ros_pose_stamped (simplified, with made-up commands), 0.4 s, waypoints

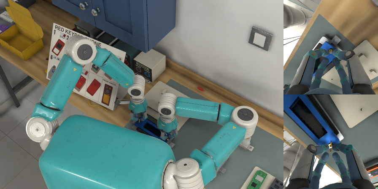R 331 -112 70, 0 0 -100, -16 -99 0, 16, tips 0 -15 123, 15 0 123, 0 15 123, -15 0 123. L 377 37 70, 0 0 -100, 38 92 0, 17, tips 0 15 124, 15 0 123, 0 -15 124, -14 0 123. Base. Camera -496 -385 1426, 57 26 -78, 37 -93 -4
right_pose: {position: {x: 0.3309, y: -0.1121, z: 0.0695}, orientation: {x: -0.997, y: 0.082, z: -0.002, w: 0.000}}
right_gripper: {position: 0.0159}
right_thumb: {thumb_x: 0.0000, thumb_y: -0.0145, thumb_z: 0.1234}
right_index: {index_x: 0.0146, index_y: 0.0000, index_z: 0.1230}
right_middle: {middle_x: 0.0000, middle_y: 0.0147, middle_z: 0.1230}
right_ring: {ring_x: -0.0148, ring_y: 0.0000, ring_z: 0.1232}
left_pose: {position: {x: 0.3766, y: 0.0370, z: 0.0701}, orientation: {x: 0.195, y: 0.981, z: -0.001, w: 0.001}}
left_gripper: {position: 0.0167}
left_thumb: {thumb_x: 0.0000, thumb_y: 0.0149, thumb_z: 0.1236}
left_index: {index_x: 0.0150, index_y: 0.0000, index_z: 0.1232}
left_middle: {middle_x: 0.0000, middle_y: -0.0152, middle_z: 0.1237}
left_ring: {ring_x: -0.0143, ring_y: 0.0000, ring_z: 0.1232}
base: {forward: 0.0000, left: 0.0000, turn_left: 0.000}

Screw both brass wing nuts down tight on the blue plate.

right_pose: {position: {x: 0.3305, y: -0.1123, z: 0.0509}, orientation: {x: -0.986, y: 0.165, z: -0.005, w: 0.001}}
right_gripper: {position: 0.0160}
right_thumb: {thumb_x: 0.0000, thumb_y: -0.0144, thumb_z: 0.1234}
right_index: {index_x: 0.0141, index_y: 0.0000, index_z: 0.1235}
right_middle: {middle_x: 0.0000, middle_y: 0.0151, middle_z: 0.1231}
right_ring: {ring_x: -0.0154, ring_y: 0.0000, ring_z: 0.1222}
left_pose: {position: {x: 0.3763, y: 0.0368, z: 0.0527}, orientation: {x: 0.276, y: 0.961, z: -0.001, w: 0.000}}
left_gripper: {position: 0.0165}
left_thumb: {thumb_x: 0.0000, thumb_y: 0.0157, thumb_z: 0.1236}
left_index: {index_x: 0.0149, index_y: 0.0000, index_z: 0.1230}
left_middle: {middle_x: 0.0000, middle_y: -0.0151, middle_z: 0.1237}
left_ring: {ring_x: -0.0145, ring_y: 0.0000, ring_z: 0.1225}
base: {forward: 0.0001, left: -0.0001, turn_left: 0.001}
